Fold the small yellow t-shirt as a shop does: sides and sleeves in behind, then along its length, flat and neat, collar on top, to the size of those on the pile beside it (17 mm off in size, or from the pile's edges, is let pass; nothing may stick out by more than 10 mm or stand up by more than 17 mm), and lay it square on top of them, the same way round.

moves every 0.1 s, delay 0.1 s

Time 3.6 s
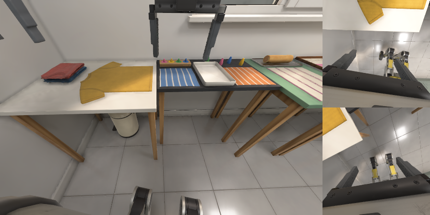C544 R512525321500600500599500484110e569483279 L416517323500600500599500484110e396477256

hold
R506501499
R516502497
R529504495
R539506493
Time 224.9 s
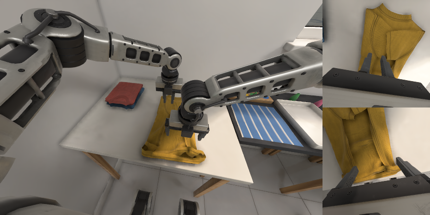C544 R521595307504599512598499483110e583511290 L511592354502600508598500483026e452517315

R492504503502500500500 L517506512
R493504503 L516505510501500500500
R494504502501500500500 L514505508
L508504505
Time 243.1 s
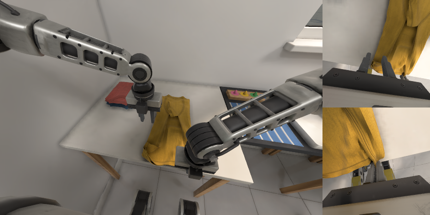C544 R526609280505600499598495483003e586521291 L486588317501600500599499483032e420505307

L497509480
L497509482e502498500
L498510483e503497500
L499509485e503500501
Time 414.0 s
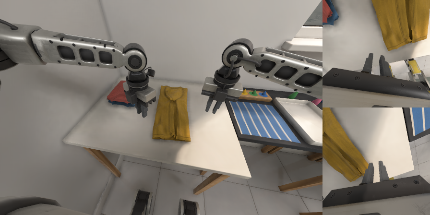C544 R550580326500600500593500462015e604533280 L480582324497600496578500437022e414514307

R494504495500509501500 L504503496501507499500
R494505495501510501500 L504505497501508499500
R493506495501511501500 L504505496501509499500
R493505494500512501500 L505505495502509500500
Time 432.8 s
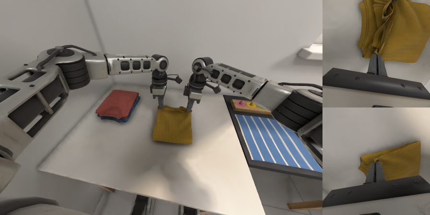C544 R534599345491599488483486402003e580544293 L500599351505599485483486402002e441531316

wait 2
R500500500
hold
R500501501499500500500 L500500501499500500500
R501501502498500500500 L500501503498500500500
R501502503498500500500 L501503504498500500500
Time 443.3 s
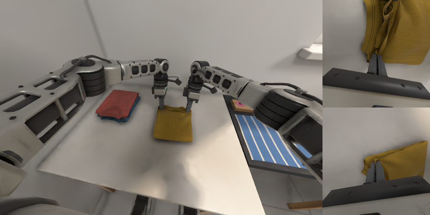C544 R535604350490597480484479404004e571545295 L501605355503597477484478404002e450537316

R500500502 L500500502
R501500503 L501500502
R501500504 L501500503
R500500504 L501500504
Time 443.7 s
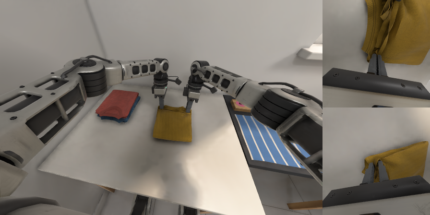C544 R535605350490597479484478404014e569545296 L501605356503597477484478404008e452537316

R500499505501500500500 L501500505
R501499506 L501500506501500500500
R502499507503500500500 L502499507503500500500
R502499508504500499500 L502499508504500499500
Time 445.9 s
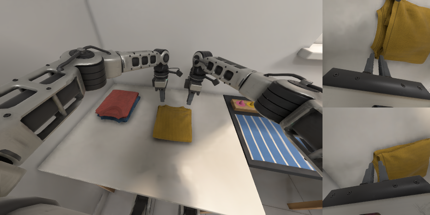C544 R536597357491599489484488402014e569540297 L502597363505599487483488402014e452532316

hold
hold
R500501499500500499538 L499502499500500501538
R501503498 L499503498
R501504496499500500500 L498504497499500501500
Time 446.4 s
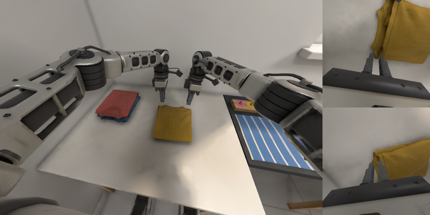C544 R536597357491599489484488402032e570541296 L502597363504599487483488402047e452532316

R501505496498500500500 L497505496
R500506496 L497506496499500501500
R500506496499499499500 L497506496
R501506496499499499500 L498505496499499501500
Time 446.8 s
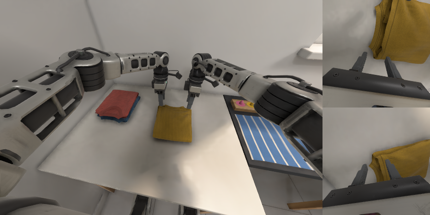C544 R536599355492599487484486402052e570542296 L501600361503599486484486402052e451533316

R501505496498500500500 L498505496
R501504496 L498504497498500500500
R501503497499500500500 L498504498
L499502498
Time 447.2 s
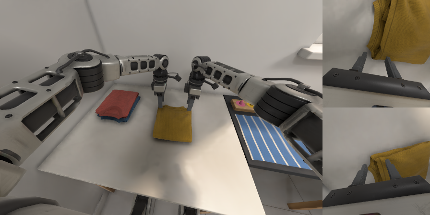C544 R536601353492599485484484403052e571543296 L500602360503599484484484402052e450534316

L499501499500500501500
R500500500
hold
R500501500500500500494 L500500500500500500494
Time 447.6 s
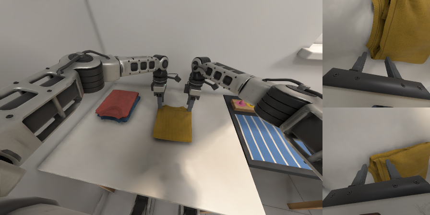C544 R536602353492599485484484403052e571543296 L499602359502599483484484403052e450534316

R500502501 L500502501
R500504501 L501504501
R500505501499500499500 L501506501
R500506501 L501506501499500501500
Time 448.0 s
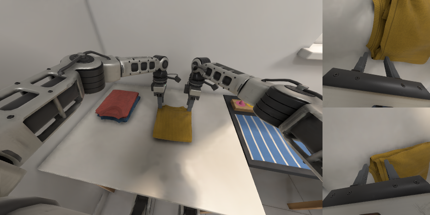C544 R537603353492599485484484403046e569544296 L500603360502599483484484403046e451535316

R500507502 L500507501
R501508501 L500507501
R500508500 L500507501
R500507500 L500507500
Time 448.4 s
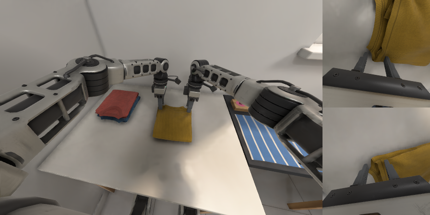C544 R537606354493598484484483403046e568545296 L500606360501598482485483403046e453537316

R500506500 L500506500
R500504500 L500505500
R500502500
hold
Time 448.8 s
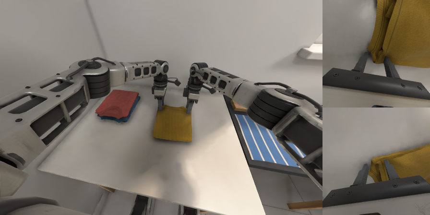C544 R537608354493599484484483403046e567546296 L500608360501598483485483403046e453538316

hold
L500502500
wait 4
R500501499498500500492 L500502498498500500492
R500501497496500501500 L500502497496500500500
R499500498 L500501497
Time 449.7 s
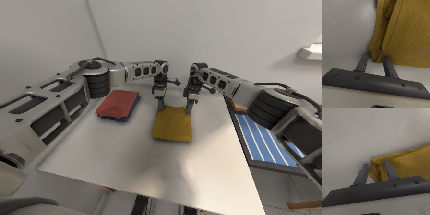C544 R536608354493598482484481403038e566546296 L500608360501598481485482403038e455538316

hold
hold
hold
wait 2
R500500498498500500490 L499502497497500501490
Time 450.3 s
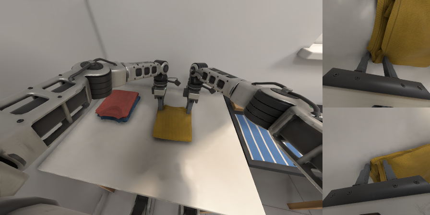C544 R536608353492598481484480403038e565546296 L500608360501598480485481403038e455538316

R500500497496500500490 L499502495495500501490
R499500498
hold
hold
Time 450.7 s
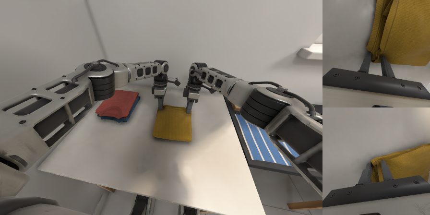C544 R536608352492597477484476404028e563545297 L499608359500597477485477404029e457539315

hold
R500501500499500500503
hold
R500500500500499500497
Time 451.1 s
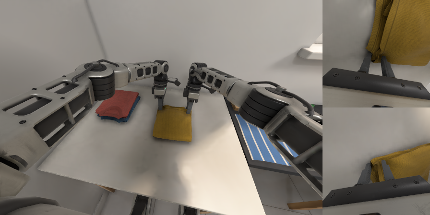C544 R536608352492597476484476404031e562545297 L499608359500597477485477404029e457539315

hold
hold
R500501500500501500494 L500502497498500500493
R500500498498501501500 L500502496497500500500
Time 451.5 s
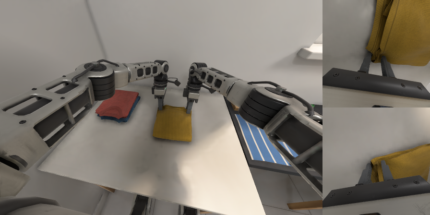C544 R536608352492597477484476404022e562545297 L499608359500597476485476404024e457539315

R499500497497500501497 L500502495496501501500
R499500498497499500490
R500501499499500500500 L500501498498500500500
R500501500500500500509
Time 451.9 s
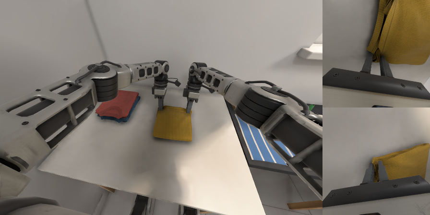C544 R536608351492596473485472405013e560545297 L499608358500596473485473405022e459540315

hold
hold
hold
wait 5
R500501499500500500490 L499502497499500500490
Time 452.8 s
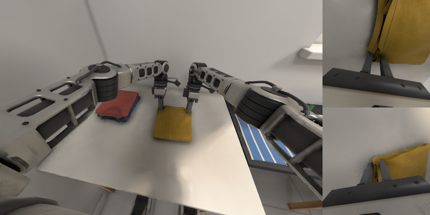C544 R536608351492596473485472405022e560545297 L499608358500596473485473405022e459540315

R500501497500500500490 L499501496499500500490
L499501497500500500500
R500501499
hold
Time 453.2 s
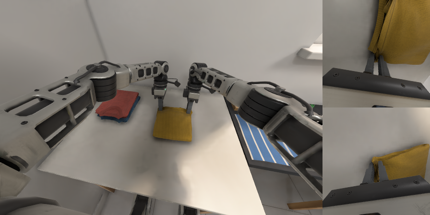C544 R536608351492596474485473405013e562545297 L499608356500596472485472405012e457540315

hold
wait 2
R500501499500500500493 L500500500500500500494
R500501498500500500493 L500500499500500500494
L500500499500500500495
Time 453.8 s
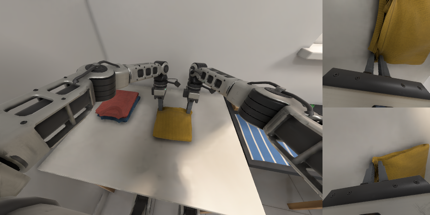C544 R536607350492596473485472405008e563545297 L499608356500596472485472405007e457540315

R499502500
L500503500
hold
L500503500500500500490
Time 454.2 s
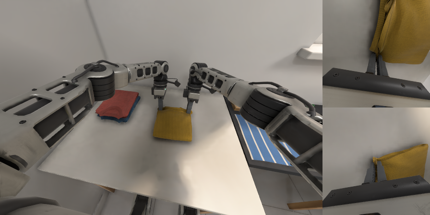C544 R536607350491596473485472405007e563546297 L499608356500596472485472405006e456540316

hold
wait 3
R499499500 L500500501501500500500
R499497500501500500500 L500497500
R500494500502500500500 L500495500502500500500
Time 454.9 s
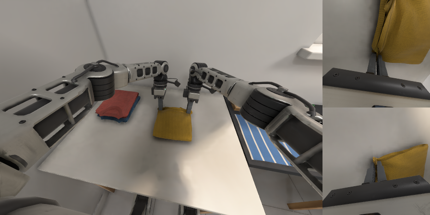C544 R536607350492596474485473405007e564545297 L499607356500596472485473405005e455539316

R500492499502500499500 L500493499502500500500
R500490499503500499500 L500490499503500500500
R500489499503500500500 L500489499503500500500
R500489498503500500500 L500489499503500499500e489487501
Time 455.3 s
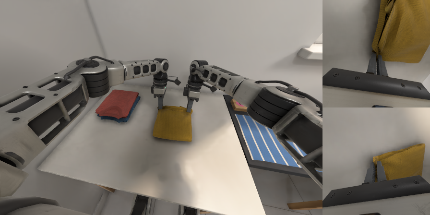C544 R536603350493597477485477404007e570544296 L499603356500597476485476404005e451536316

R499490498503500500500 L500490498503500499500e489489501
R499490498503500499500 L499490498503500499500e489489501
R500491498503500499500 L499491497503500499500e489492501
R500492498503500500500 L499492498503500500500
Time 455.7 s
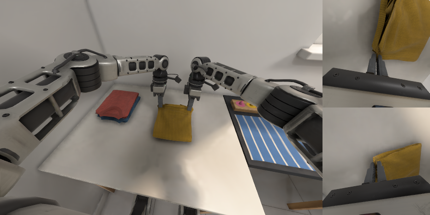C544 R535599349493598482484481403007e574542295 L499600355501598481485481403005e446531317

R500494498503500500500 L500494498503500500500
R500497498 L500497499
hold
hold
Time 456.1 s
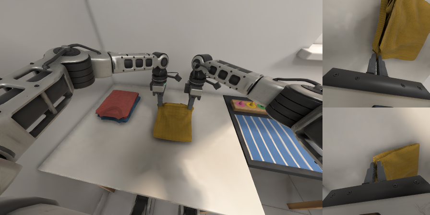C544 R536597348493599485484484402007e577542295 L499598354501599484485484402005e444530317

R500500500
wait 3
R500496499501500500500 L500496499501500500500
R500493498502500500500 L500492498502501499500
R500490498503500499500 L499489497504501499500
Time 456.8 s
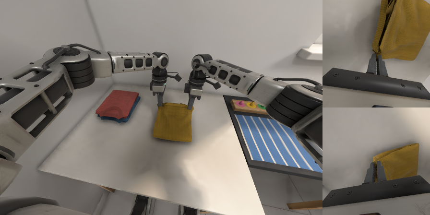C544 R535596348493599486484485402007e578542294 L499597354501599485485485402005e443529316

R500489497504500499500 L499489497504500500500
R499488497504500500500 L499488497504500500500
R500487497504500500500 L500487497504500499500
R499486497505500499500 L499486497504500499500
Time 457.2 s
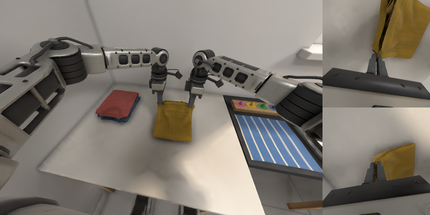C544 R535591347494599492484491402007e582540293 L498592352502600490484491402005e438526316

R499485496505500499500 L499485497505500499500
R499484496505500499500 L499484496506500500500
R499483497506500499500 L499484496506500500500
R500483496506500500500 L499483496506500499500e490485496
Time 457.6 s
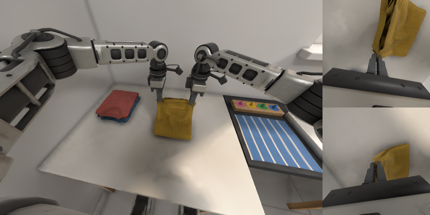C544 R535585345496600499484499401007e586536292 L498585351503600498484499401005e434521315

R499483496506500500500 L500482496506500499500
R499482496506500499500 L499482496506500499500
R499481496507500499500 L499482496507500499500
R500482496507500499500 L499482496507500499500
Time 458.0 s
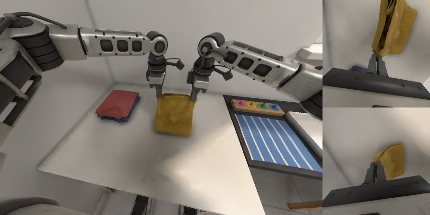C544 R534577343496600509484508402007e590533290 L498577349505600508484508402005e430515313

R499482496507500499500 L500481496507500499500
R499482496507500499500 L499482496507500499500
R499482496507500499500 L498482496508500499500
R498481496507500499500 L498482496508500499500
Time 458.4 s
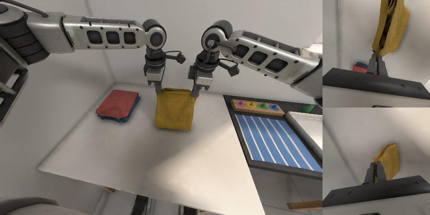C544 R534569342498598520484519403007e593529289 L497569347506598518485519403005e426511311

R498482496507500499500 L498481497507500499500
R498482496508500499500 L498482497507500499500
R498483497508500499500 L498483497508500499500e493487493
R497483497507500499500 L497483497508500499500
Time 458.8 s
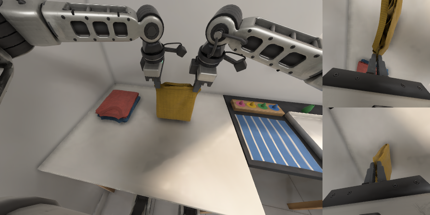C544 R533561340499595531484530406007e594526287 L496562346507595529485530406005e423506308

R497483497507500498500 L497483497507500499500
R497484497507500498500 L497484497507500499500
R497485497507500499500 L497485498507500499500
R497486497507500500500 L497486497506500500500
